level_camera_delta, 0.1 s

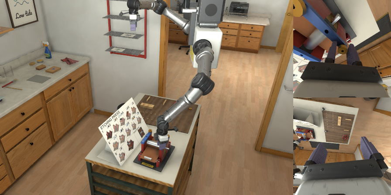R -95 496 1935, 0 100 0, 5 0 100, 94. L 103 1041 1191, 0 100 0, 26 0 -96, 30. Base. Camera 1195, 0 50 86, 100 -1 0

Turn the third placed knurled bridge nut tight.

R500500500 L500500499500449500500 B500500500
